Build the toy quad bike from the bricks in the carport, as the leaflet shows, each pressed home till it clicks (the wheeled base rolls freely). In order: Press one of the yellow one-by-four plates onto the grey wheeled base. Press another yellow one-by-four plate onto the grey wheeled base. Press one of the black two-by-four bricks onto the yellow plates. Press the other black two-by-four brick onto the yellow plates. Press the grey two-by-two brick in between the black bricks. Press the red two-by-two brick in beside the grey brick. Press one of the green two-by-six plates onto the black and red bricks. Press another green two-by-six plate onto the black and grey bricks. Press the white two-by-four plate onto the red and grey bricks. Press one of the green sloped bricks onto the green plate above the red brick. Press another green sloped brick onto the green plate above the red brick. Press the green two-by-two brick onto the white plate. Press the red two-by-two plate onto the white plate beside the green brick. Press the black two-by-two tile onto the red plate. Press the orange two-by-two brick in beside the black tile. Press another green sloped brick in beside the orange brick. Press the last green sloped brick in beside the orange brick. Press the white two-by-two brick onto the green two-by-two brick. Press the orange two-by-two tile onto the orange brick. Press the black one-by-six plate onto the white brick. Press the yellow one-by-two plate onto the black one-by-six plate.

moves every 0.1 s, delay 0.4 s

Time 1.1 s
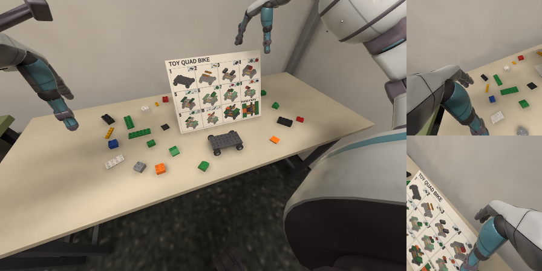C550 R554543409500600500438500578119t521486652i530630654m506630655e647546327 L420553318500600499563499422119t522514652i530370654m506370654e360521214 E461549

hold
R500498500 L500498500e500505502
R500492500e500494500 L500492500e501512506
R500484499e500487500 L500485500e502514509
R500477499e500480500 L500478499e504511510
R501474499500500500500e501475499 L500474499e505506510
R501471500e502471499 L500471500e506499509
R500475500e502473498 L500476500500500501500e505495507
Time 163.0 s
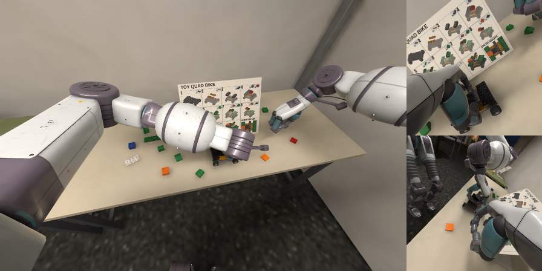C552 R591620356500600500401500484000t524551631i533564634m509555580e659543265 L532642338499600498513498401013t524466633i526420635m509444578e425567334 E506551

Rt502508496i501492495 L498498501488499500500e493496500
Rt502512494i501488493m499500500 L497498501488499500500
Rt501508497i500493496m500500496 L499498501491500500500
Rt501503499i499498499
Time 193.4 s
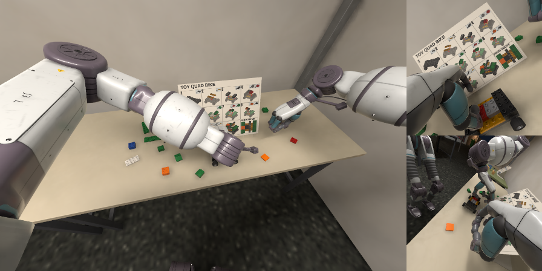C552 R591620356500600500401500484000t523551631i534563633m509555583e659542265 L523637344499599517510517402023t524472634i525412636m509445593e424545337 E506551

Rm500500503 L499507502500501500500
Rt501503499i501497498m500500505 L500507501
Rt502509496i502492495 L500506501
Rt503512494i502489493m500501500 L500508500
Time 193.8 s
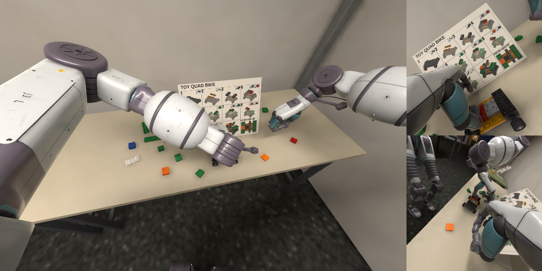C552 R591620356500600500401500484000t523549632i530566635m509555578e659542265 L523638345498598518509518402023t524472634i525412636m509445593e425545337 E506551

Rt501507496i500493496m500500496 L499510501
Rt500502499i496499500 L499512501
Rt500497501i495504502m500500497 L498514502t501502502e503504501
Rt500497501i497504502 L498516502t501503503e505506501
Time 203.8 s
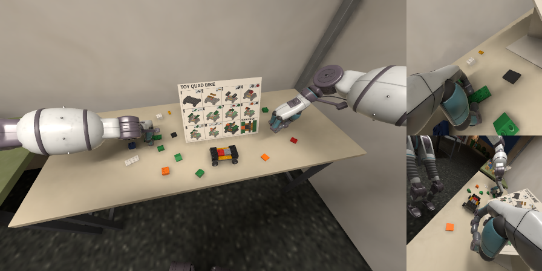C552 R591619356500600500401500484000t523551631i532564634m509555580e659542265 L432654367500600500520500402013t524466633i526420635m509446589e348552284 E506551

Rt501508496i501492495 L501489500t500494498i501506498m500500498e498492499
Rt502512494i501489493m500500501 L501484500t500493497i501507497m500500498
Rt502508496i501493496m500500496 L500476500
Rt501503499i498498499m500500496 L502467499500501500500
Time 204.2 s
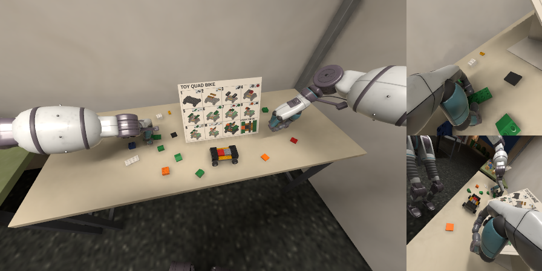C552 R591619356500600500401500484000t523549632i529567635m509555581e659542265 L432651367500600500520500402013t524466634i526420635m509446588e347551283 E506551

Rt500498501i495504502m500500497 L506461497500503500500t501491497i502509497m500500498
Rt500497501m500501499 L519464493500511500500
Rt500497501i499502501m500500502 L534475488500519501500t501490496i502510496m500500498e501490503
Rt500499500m500500504 L546487485500525501500e505494510
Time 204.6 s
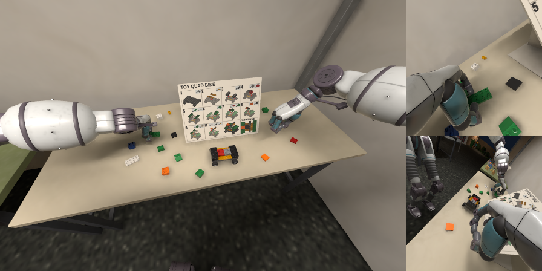C552 R591620356500600500401500484000t523551631i534563633m509555581e659542265 L432643367500600500520500402013t524466634i526420635m509445586e346548282 E506551

Rt501506497i501494497m500499504 L552495482500528501500e507496514
Rt502511495i501489494m500500502 L553500480500530500500t501488495i501511495m500500498e510499516
Rt502511495i501489494m500500498 L553500481500530500500e512499519
Rt501505498i499495497m500500496 L554501481500530500500t501487495i501512494m500499498e516497524
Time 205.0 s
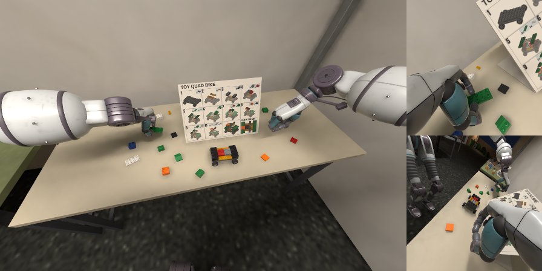C552 R591620356500600500401500484000t523548632i530567635m509555580e660542265 L442630364499600501502501400013t524466634i527421636m509445584e345544280 E506551

Rt501501499i496501500 L554501481500530500500
Rt500497501i495505502m500500497 L554501481500530500500t501486494i502513494m500499499
Rt500497501m500501500 L554501481499530500500e525495531
Rm500500503 L554500481499530500500t502485493i503514493m500500498e529491534
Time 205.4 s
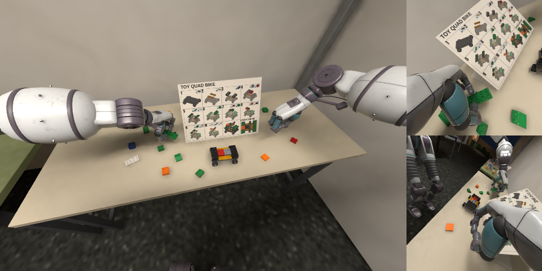C552 R591620356500600500401500484000t523552631i535562633m509555582e659542265 L463629356498600501461501408013t524466634i526421636m509445582e349543287 E506551

Rt501502499i500497498m500500505 L554500481500529500500e534488536
Rt502508496i501492495 L554501481500529501500
Rt503512494i502489493m499500500 L554500481499530501500
Rt502508496i501493496m500500496 L551504482499529500500
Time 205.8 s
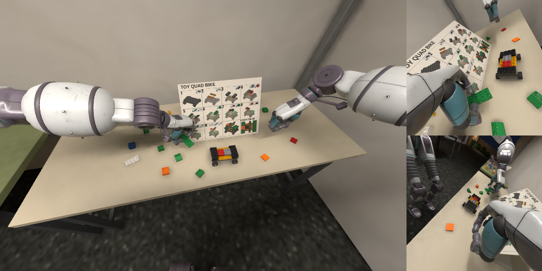C552 R591620356500600500401500484000t523549632i530567635m509555579e659542265 L485630348498600502427500432013t524466634i526421636m509444581e358542299 E506551

Rt500503499i497499500 L547508484499526500500e546489533
Rt500498501i495504502m500500497 L532514488499517500500e537496524
Rt500497501i497504502m500501499 L515518494500508500500
Rt500497501i499502501m500500502 L503516499
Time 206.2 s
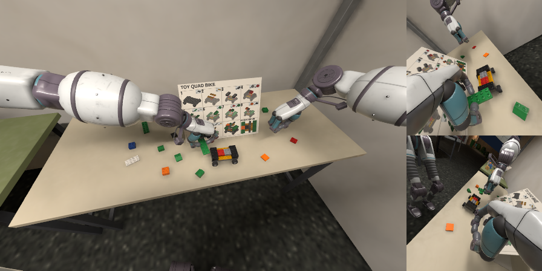C552 R591620356500600500401500484000t524552630i535562632m508555582e659542265 L506630340497600503405498468013t524466634i527421636m509444579e374536314 E506551

Rt500499500i499500500m500499504
Rt501505498i500494497m500499505
Rt502511495i501489494m500500502
Rt502511495i501489494m500501498
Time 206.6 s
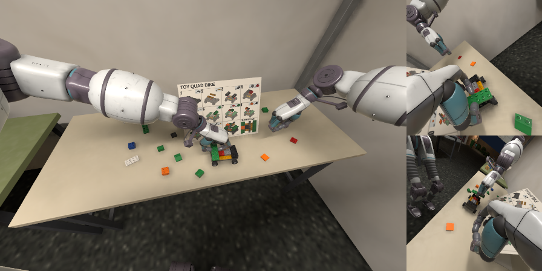C552 R591620356500600500401500484000t523549632i530567635m509556579e659542265 L517636336497600504401497488013t524466634i527421636m509444579e388535323 E506551

Rt501505497i500495497m500500496 L500501501499499500500
Rt500500499i496501500m500500496 L501501501497498500500
Rt500497501i496504502m500500497 L501502501
Ri498503501m500501500 L501502501
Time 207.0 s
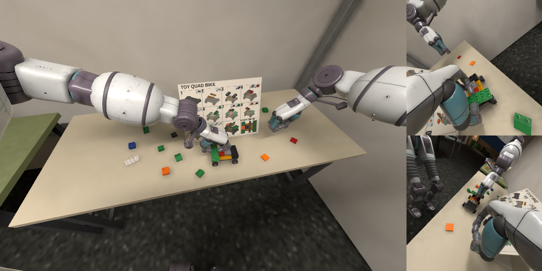C552 R591620356500600500401500484000t523551631i532564633m509555583e659542265 L517637336498600504401498488013t524466634i527421636m509444579e388536324 E506551

Rm500500503 L500503500
Rt501503499i500497499m500499505 L500504500
Rt502508496i501492495m500499504 L499503501
Rt502512494i501489493m500501500 L499502502
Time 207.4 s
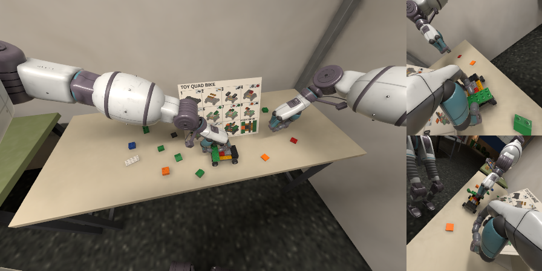C552 R591620356500600500401500484000t523549631i530566635m509555578e659542265 L518637336498600501401498486013t524466634i527421636m509444579e389536324 E506551

Rt502508496i501493496m500500496 L500500503
Rt501502499i498498499m500500496 L500500503
Rt500498501i495503502m500500497 L500500501
Rt500497501i497504502m500501499 L500500498
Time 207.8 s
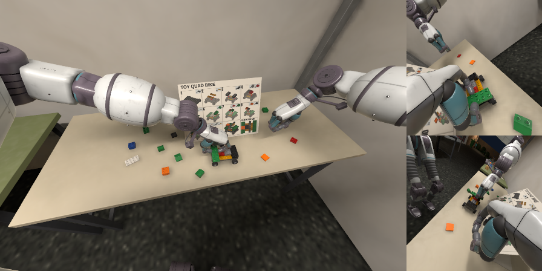C552 R591620356500600500401500484000t523551631i531564633m509554583e659542265 L517638336498600501401498486013t524466634i527421636m509444579e389537324 E506551

Rm500500502 L500500498
Rt500499500i499500500m500500504 L500500501
Rt501505498i500494497m500499505 L500501503497500500500
Rt502511495i501489494m500500502 L500502503494500500500e505494503
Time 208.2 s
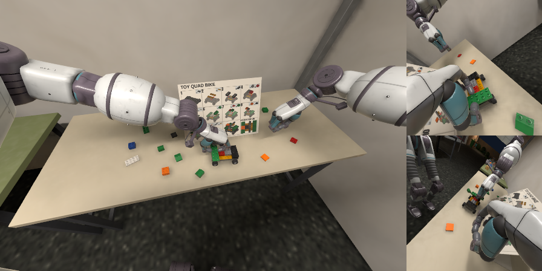C552 R591620356500600500401500484000t523550631i530566634m509555579e659542265 L517638337498600501401498486013t524466634i527421636m509444579e389537324 E506551

Rt502511495i502490494m500500498 L500502502492500499500
Rt501505497i500495497m500500496 L500502502491500499500
Rt500500499i496501500m500500496 L500503502491500499500
Rt500497501i495505502m500500497 L500503502493500499500e502506501
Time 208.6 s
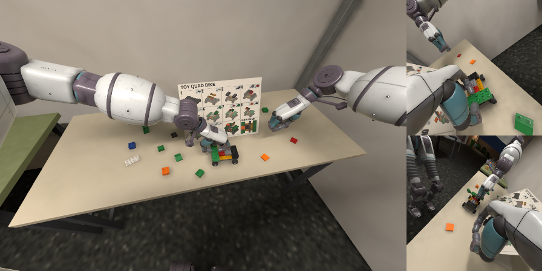C552 R591620356500600500401500484000t523550631i530565634m509555583e659542265 L517639337498600498401497487013t524466634i527421636m509444579e389537324 E506551

Rt500497501m500501500 L500503500495500499500
Ri499501501m500500503 L500503498
Rt501503499i500496498m500500505 L500504498
Rt502509496i501491495 L500505499
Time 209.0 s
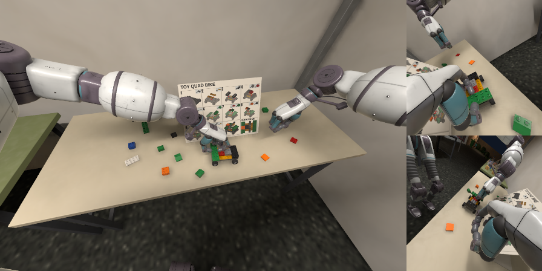C552 R591620356500600500401500484000t523550631i531565634m509555579e659542265 L517639337499599486401497487013t524466634i527421636m509444579e391537325 E506551

Rt502512494i501488493m500500501 L499506499
Rt501508496i500493496m500500496
Rt501503499i500497499m500500496 L499505499
Rt501498501i501502501m500500497 L500504499
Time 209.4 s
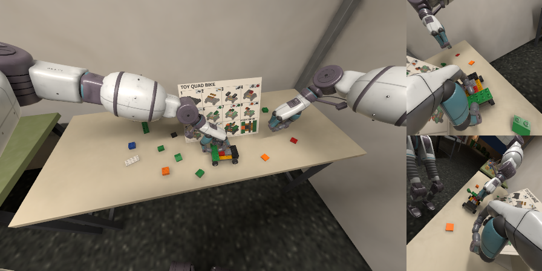C552 R591620356500600500401500484000t523549631i530565634m509555582e659542265 L518640337500599483401497487013t524466634i527421636m509444579e391538325 E506551

Rt501497501i500503501m500501499 L500503499
Rt500498501m500500502
Rt500499500m500500504
Rt501506497i501494497m500499504
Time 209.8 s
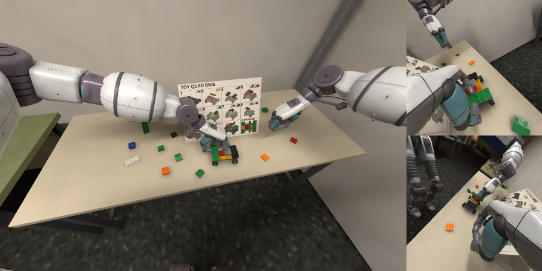C552 R591620356500600500401500484000t523551631i530565634m509555579e659542265 L518640337500599483401497487013t524466634i527420635m509444579e391539325 E506551

Rt502511495i501489494m500500502
Rt502512495i501489494m500500498 L500502499
Rt502507496i500493496m500500496 L500499500
Rt501502498i497499499 L500497500
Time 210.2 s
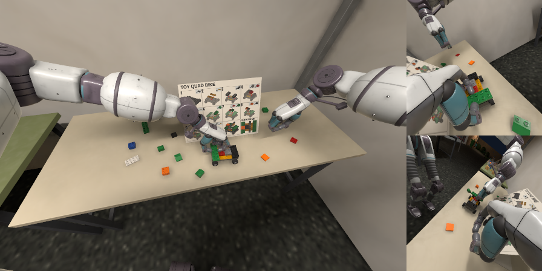C552 R591620356500600500401500484000t523548632i530567635m509555582e659542265 L518640337500599483401497487013t524466634i527420636m509444579e391539325 E506551

Rt500498501i495504502m500500497 L500496500
Rt500497501i497504502m500501499 L500497500
Rm500500502
Rt500499500i499500500m500500505
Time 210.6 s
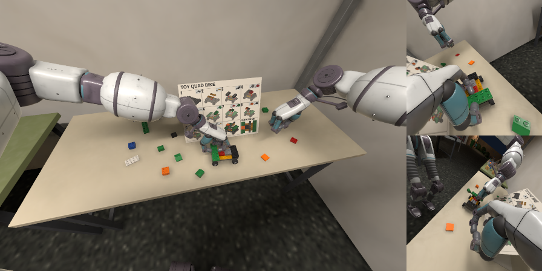C552 R591620356500600500401500484000t524551631i534563633m509555580e659542265 L518639337499599483401497487013t524466634i527421636m509444579e390539325 E506551

Rt501506498i500494497
Rt502511495i501489494m500500502
Rt502512494i502489493m500500498
Rt501506497i500494496m500500496
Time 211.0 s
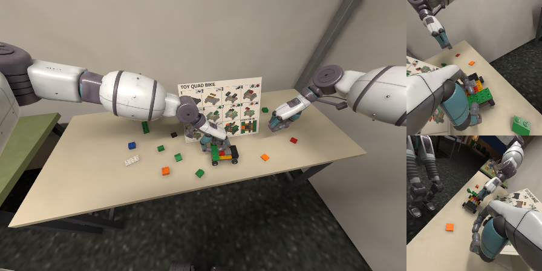C552 R591620356500600500401500484000t523548632i530567635m509555580e659542265 L518639337499599483401497487013t524466634i527420636m509444579e390538325 E506551

Rt500502499i496500500 L500502500
Rt499497501i494505502m500500497 L500503500
Rt500497501m500501499 L500504500
Rm500500503
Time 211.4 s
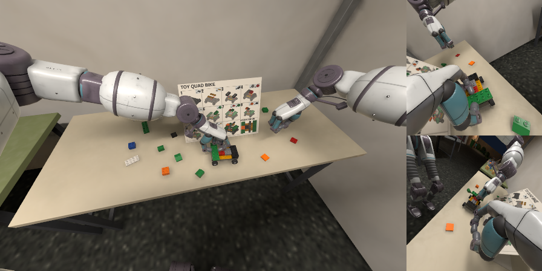C552 R591620356500600500401500484000t524552631i535562633m509555582e659542265 L518639337499599483401497487013t524466634i527420636m509444579e390538325 E506551

Rt500500499i500498499m500499505
Rt501507497i501493496
Rt502512494i502488493m500500501
Rt502510496i501491495m500501497
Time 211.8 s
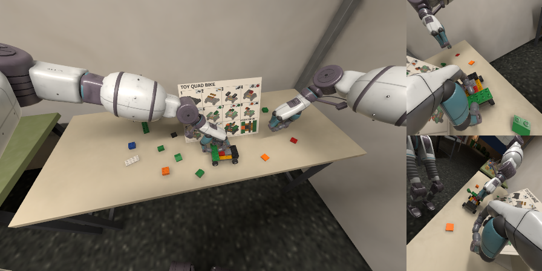C552 R591620356500600500401500484000t523549632i529567635m509556578e659542265 L518639337499599483401497487013t524466634i527420636m509444579e390539325 E506551

Rt501504498i498497498m500500496 Lt502492497i501508496
Rt501499501i495503502m500500497 L500500500t500499500i500501500
Rt501496501i497503502m500501497 Lt500501500i500499500
Rm500501501
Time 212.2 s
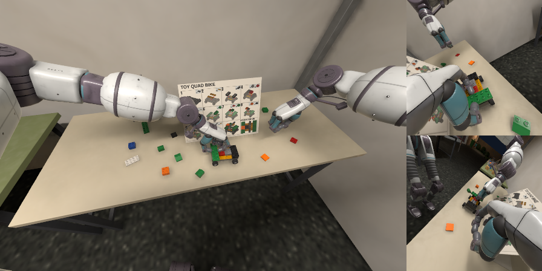C552 R591620356500600500401500484000t523552630i535563633m509555583e659542265 L518640337499599483401497487013t524466634i527420636m509444579e390539325 E506551

Rm500500504 L500499500t500502500i500498500
Rt501504498i501497498m500499506 L500496500t500503500i499495500m500501504e500496500
Rt501510496i501491495m500499503 L500493500t500506501i499493500m500501508e500494500
Rt502512494i502489493m500500499 L501492500t500504500m500502509e500494500
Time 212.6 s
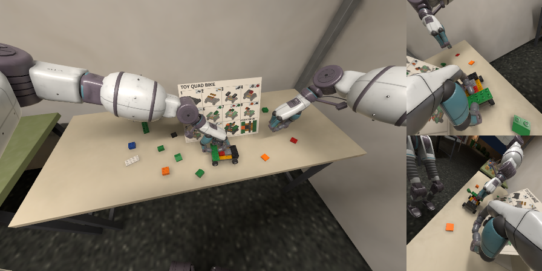C552 R591620356500600500401500484000t523549632i530566635m509556578e659542265 L518639337499599483401497487014t524467634i527420636m509444579e390539325 E506551

Rt501507497i500494496m500500496 L500494500t500502499i499496499m500500508e500495500
Rt501502499i497499499 Lm500500506e498498499
Rt500497501i495505502m500500497
Rt500496501m500501499
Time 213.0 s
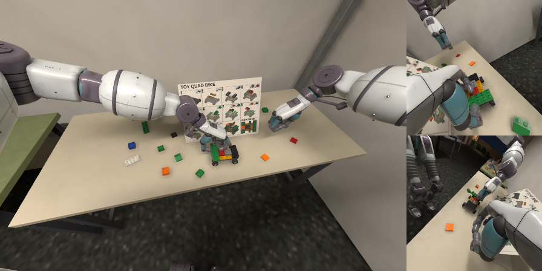C552 R591620356500600500401500484000t523551631i531564634m509555583e659542265 L518638337499599483401497487021t524471634i526414636m509446585e390537325 E506551

Rm500500502
Rt501500500i500499500m500500505 Lt500497500i500503500
Rt501507497i500493497 L501499499502501499500t500495500i500505500
Rt502512495i501489494m500500501
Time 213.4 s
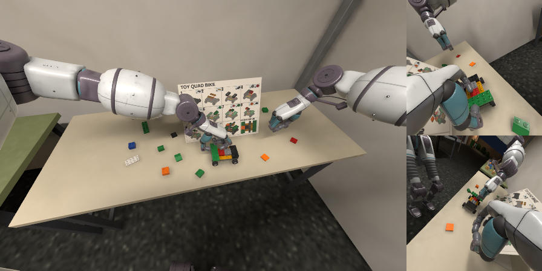C552 R591620356500600500401500484000t523550631i530566634m509555579e659542265 L518637337499599483401497487023t524472633i525411635m509446592e390537325 E506551

Ri501491495m500500497 L500500500502500499500i501505500
Rt501504498i499496498 Li501505500
Rt500499500i496502501m500500497 L500501500502500499500t500499500i501505500
Rt500497501i496504502m500501497 L500500499503501499500t500498500i500504500
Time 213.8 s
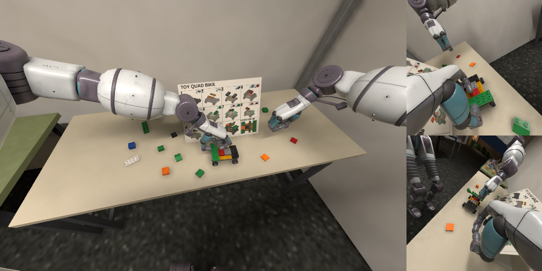C552 R591620356500600500401500484000t523550631i530565634m509555583e659542265 L518636337500599485401498488018t524469633i525415635m509446592e390537325 E506551

Rm500501500 L500500499504501499500t500497500i500504500
Rm500500503 L500500499504501499500t500496500i500504500
Rt501504498i501495497m500499505 L500500499504500499500t500496500i501504500
Rt502509496i502490495m500499503 L500500499503500499500t500496500i501504500e498497499
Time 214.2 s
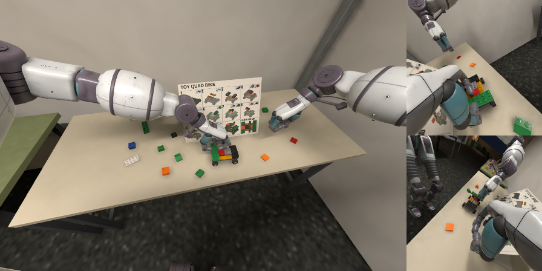C552 R591620356500600500401500484000t523550631i530565634m509555580e659542265 L518637337501599487401500488012t524466633i526421635m509446592e389537324 E506551

Rt502512494i501488493m500500499 L500500499503501499500i501504500e500496500
Rt502507497i500494497m500500496 L500501499504501499500t500497500i500504501
Rt501502499i499499499 L500500499504501499500t500496500i500504501
Rt500497501i498503501m500500497 L500500499503500499500t500496500i500505500
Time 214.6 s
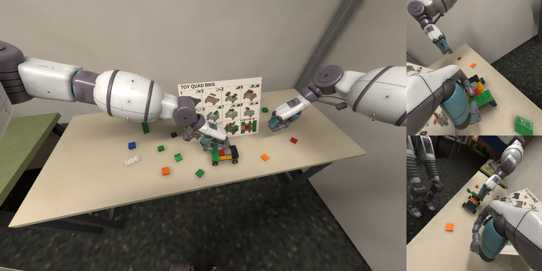C552 R591620356500600500401500484000t523550631i530565634m509555583e659542265 L518636337503600493401502489006t524462633i527426635m509446592e389536324 E506551

Ri498503501m500501499 L500500499503500499500t500495500i501505500
Rm500500502 L500502499t500495500
Rt501501500i500499500m500499505 L500504500t500496500i500502500
Rt502507497i501493497 L500506500t500496500
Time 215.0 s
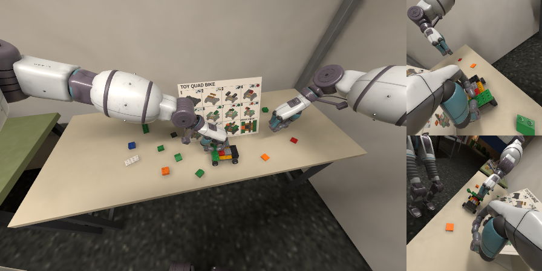C552 R591619356500600500401500484000t523551631i531565634m509555579e659542265 L518636337504600498401504490000t524458633i527431636m509446592e388535323 E506551

Rt503512494i502488493m500500501 L500507500t500495500
Rt502510495i501491494m500501497 L500509500t500498498i500502499
Rt501504498i498497498m500500496 L499511500t501494496i502507497m500500497
Rt500499500i495503501m500500497 L499513500t501489494i502511494m500501496
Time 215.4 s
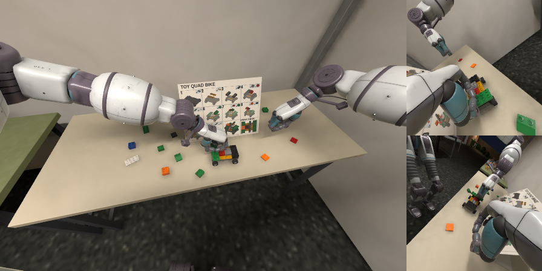C552 R591619356500600500401500484000t523549632i529566635m509554582e659542265 L518637337505600500401505490000t524453634i528435636m509446592e387536323 E506551

Rt500497501i496504502m500501497 L499515500t502488494i502512494m500500496
Rt500497501m500501501 L499517500m500500496
Rm500500504 L499516500m500500496
Rt501504499i500495498m500499506 L498518501i501510496m500500496
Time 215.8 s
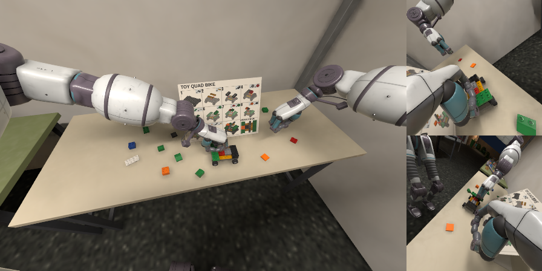C552 R591619356500600500401500484000t523551631i532564633m509555580e660542265 L518638337505600500401505490000t524451632i529436633m509446591e388537324 E506551

Rt502510496i502490495m500499503 Lm500500496
Rt502512494i501488493m500500499 Lt503488496m500500496
Rt501507496i500493496m500500496 L497518502501500501500m500500496
Rt501502499i498499499 L497517502m500499497
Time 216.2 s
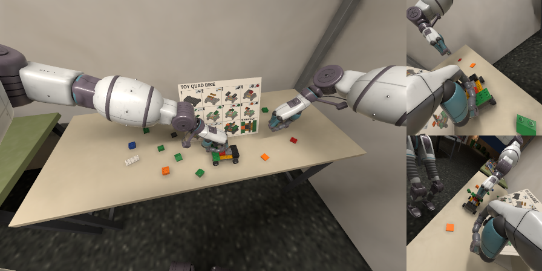C552 R591619356500600500401500484000t523548632i529567635m509555581e660542266 L519639337505600500401505490000t523451631i529437632m509446585e388538324 E506551

Rt500497501i497503501m500500497 L496514502500500501500e500504500
Ri498503501m500501499 L497512502m500498499e502502501
Rm500500502 L498509502
Rt500501499i500499499m500500505 L498507502
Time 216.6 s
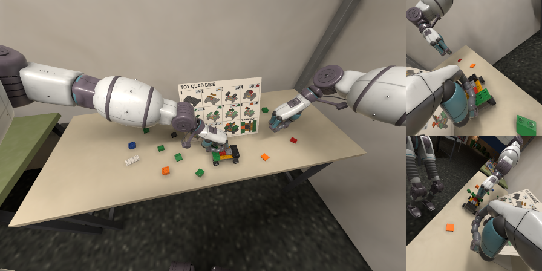C552 R591619356500600500401500484000t523551631i531564634m509555580e660542266 L519639337506600500401506491000t523451630i529437632m509446580e388538324 E506551

Rt501507497i501493497 L498504502
Rt502512494i502489493m500500501 L498502502
Rt502510495i501491495m500500497 L499500502
Rt501504498i498496498 L499499502
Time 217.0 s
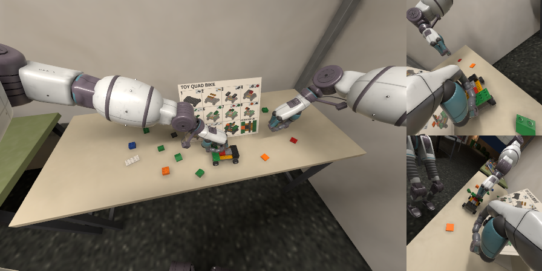C552 R591620356500600500401500484000t523548632i529567635m509555580e659542265 L519639337506600500401506491000t523451631i528437633m509444579e388538324 E506551

Rt500499500i495502501m500500497 Lt503488494i502510494
Rt500497501i497503502m500501497
Rm500501500
Rm500500503
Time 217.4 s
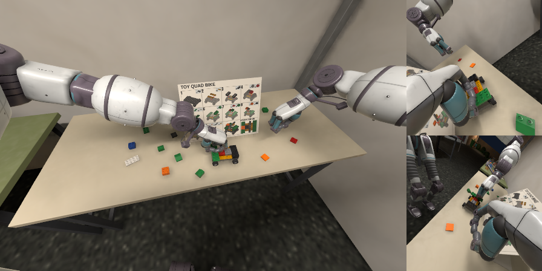C552 R591620356500600500401500484000t523552631i533563633m509555581e659542265 L518639337505600500401505490000t523451632i528437634m509444579e387537323 E506551

Rt501501500i500498499m500499505
Rt502507497i502493496 Lt503488494
Rt502512494i502489493m500500501
Rt502510495i501491495m500501497 Lt503489494i501509494m500500499
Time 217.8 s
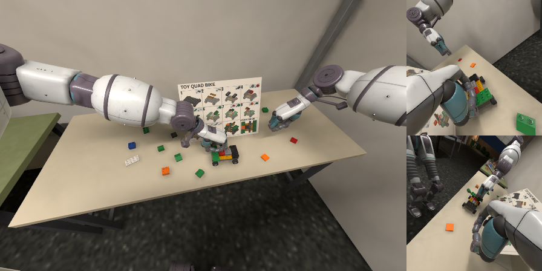C552 R591620356500600500401500484000t522549632i529567635m509556579e659542265 L518639337505600500401505490000t523451632i529437634m509444579e387537323 E506551

Rt501504498i498497498m500500496 Lt502494496i501505497m500499497
Rt500499500i495503501m500500497 Lt501498499i499500500
Rt500496501i496505502m500501497 Lt500501500i498497501m500500499
Rm500501500 L500500500m500501503
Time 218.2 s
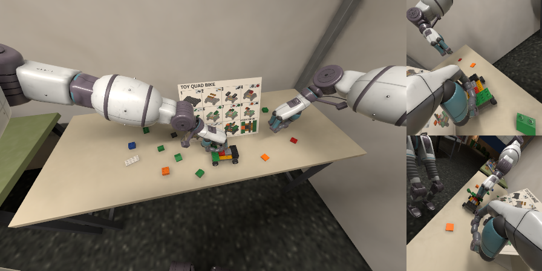C552 R591620356500600500401500484000t523552631i535562633m509555583e659542265 L518639337505600500401505490000t523451632i529437634m509444579e387537323 E506551

Rm500499503 L500499500t501501500m500502506
Rt502505498i501494497m500499505 L500497500t501500500m500502506
Rt502511495i501489494m500499503 L500495500t501494497i501506497m500501505
Rt502512495i501489494m500500499 L500496500t502489494i502510494m500500501
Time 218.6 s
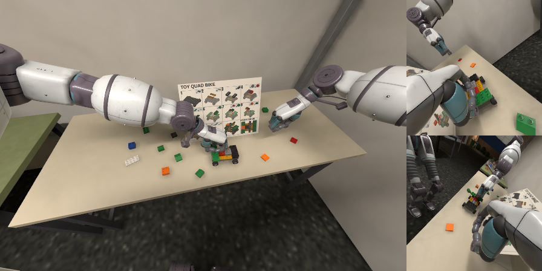C552 R591620356500600500401500484000t522549631i530567635m509556578e659542265 L518639337505600500401505490000t523452632i529435635m509443576e387537323 E506551

Rt501507496i499494496m500500496 L500498500t502489494i501510494m500499498
Rt501502499i496500500 Lt501494497i499505497m500500496
Rt500497501i495504502m500500497 Lt500500499i497500500m500500496
Rt500496501i497504502m500501499 Lt500503501i498497502m500500497
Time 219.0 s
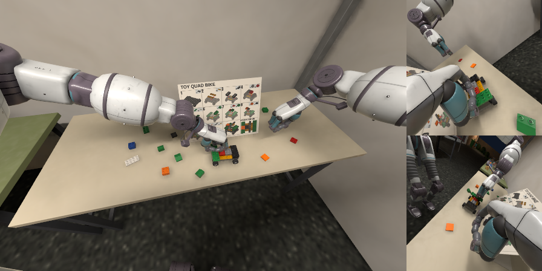C552 R591620356500600500401500484000t523551631i532563633m509555583e659542265 L518637337505600500401505490000t524451632i530436634m509446584e387536323 E506551

Ri499502501m500500502 L497491502t500506501i499494501m499500500
Rt501499500m500500505 L493479504t500513502i499485502m500501507e491486494
Rt502506498i501494497m500499505 L480478510500498500500t500519502i497478501m500500507e483482488
Rt503512495i502489494m500500502 L465487516500497501500t501518502i497479500m500502510
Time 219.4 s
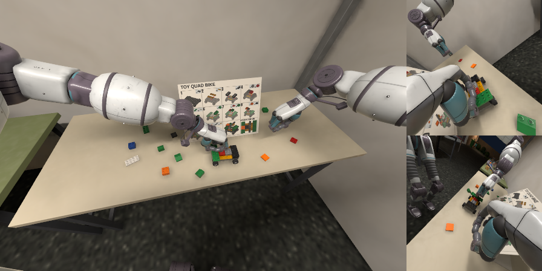C552 R591620356500600500401500484000t522550631i530566634m509555578e659542265 L518637337505600500401505490000t523451631i530436634m509445579e387536323 E506551

Rt502512494i501489493m500500498 L454496521499496501500t501512501i497487499m500499508
Rt501507496i499494496m500500496 L450498524499496501500t500505499i498495499m500500506
Rt500502499i495500500 L450500524499495501500e468503473
Rt500498501i495504502m500500497 L450501523500495501500t500500499e471504473
